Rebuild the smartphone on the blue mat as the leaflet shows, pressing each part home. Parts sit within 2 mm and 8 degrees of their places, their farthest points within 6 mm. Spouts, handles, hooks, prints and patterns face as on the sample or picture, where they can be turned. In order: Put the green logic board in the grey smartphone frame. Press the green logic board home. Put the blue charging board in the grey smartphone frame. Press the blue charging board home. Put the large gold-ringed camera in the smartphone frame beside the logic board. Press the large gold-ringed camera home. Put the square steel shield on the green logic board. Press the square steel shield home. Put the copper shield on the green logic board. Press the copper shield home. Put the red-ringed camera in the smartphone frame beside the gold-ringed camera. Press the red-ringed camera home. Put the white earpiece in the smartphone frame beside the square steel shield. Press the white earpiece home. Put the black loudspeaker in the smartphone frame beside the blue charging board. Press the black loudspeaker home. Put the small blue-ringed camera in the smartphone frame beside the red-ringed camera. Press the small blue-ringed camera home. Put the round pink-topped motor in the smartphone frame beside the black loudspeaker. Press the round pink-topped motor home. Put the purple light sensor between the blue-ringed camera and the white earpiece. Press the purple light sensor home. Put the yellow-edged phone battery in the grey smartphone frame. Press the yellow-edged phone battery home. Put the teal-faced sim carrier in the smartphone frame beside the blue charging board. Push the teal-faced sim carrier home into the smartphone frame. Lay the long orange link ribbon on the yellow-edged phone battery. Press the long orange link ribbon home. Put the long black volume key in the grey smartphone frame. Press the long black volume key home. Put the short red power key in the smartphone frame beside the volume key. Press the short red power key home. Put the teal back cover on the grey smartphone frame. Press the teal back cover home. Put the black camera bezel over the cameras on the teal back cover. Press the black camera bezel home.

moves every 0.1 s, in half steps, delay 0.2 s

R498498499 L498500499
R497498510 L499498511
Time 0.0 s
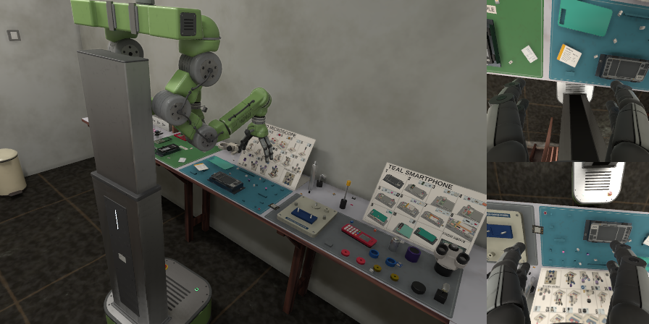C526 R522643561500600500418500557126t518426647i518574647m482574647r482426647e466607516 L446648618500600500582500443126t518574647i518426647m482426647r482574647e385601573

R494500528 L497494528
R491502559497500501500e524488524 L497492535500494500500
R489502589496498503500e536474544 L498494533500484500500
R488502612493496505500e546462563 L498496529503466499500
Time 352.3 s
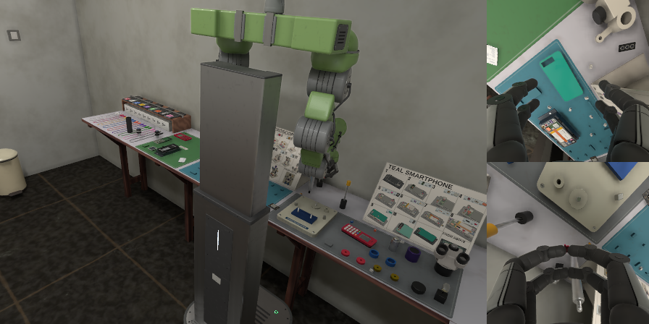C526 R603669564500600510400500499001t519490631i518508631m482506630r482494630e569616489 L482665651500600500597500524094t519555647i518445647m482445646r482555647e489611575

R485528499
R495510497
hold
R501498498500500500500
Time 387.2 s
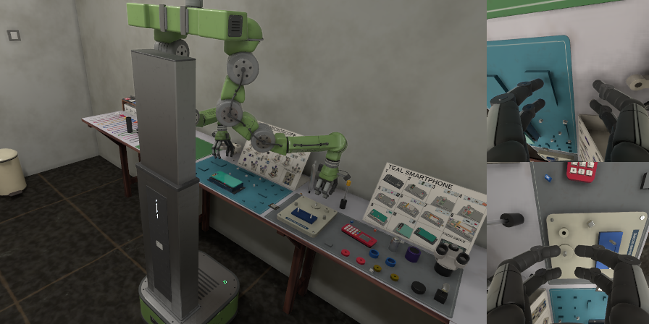C526 R602676536500600500436500423018t519483631i518517631m482517630r482483631e524611531 L481694659510595470572514568075t519546647i518454647m482454647r482546647e436622612

L477500506
L482500504
L489496503
L495492502
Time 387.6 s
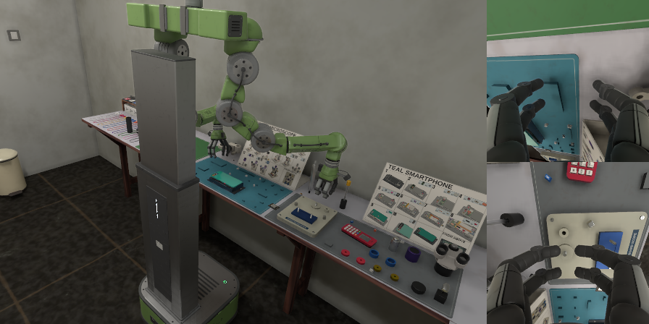C526 R602676536500600500436500423018t519483631i518517631m482517630r482483631e524611531 L475694660510595470572514568075t519546647i518454647m482454647r482546647e434622612

L497486501
L498478499
L498476499
L499480497
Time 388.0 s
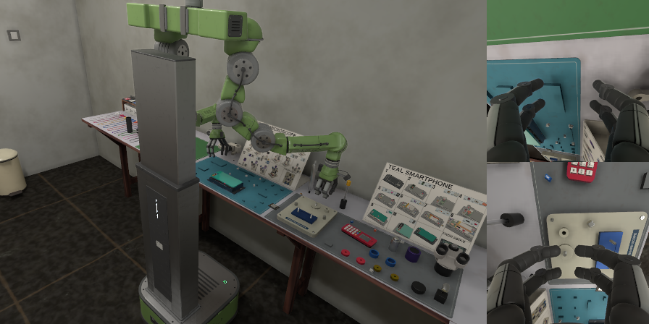C526 R602676536500600500436500423018t519483631i518517631m482517630r482483631e524611531 L474693661510595470572514568075t519546647i518454647m482454647r482546647e434622612

L498486499
hold
L498496499
hold
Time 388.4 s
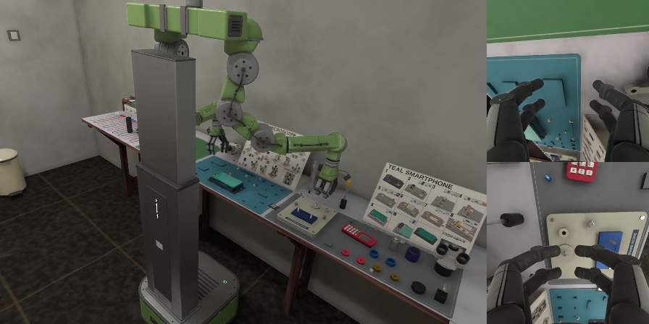C526 R602676536500600500436500423018t519483631i518517631m482517630r482483631e524611531 L474689661510595470572514568075t519546647i518454647m482454647r482546647e433621611

hold
hold
L498482499
L500466500
L509460500
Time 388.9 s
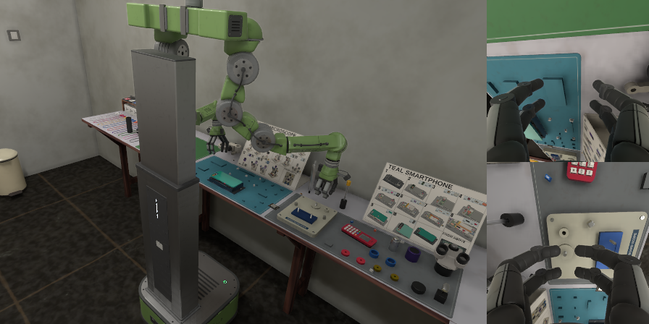C526 R602676536500600500436500423018t519483631i518517631m482517630r482483631e524611531 L474688661510595470572514568075t519546647i518454647m482454647r482546647e433621611

L520470501
L539486503499500502500
L561500505
L586506509
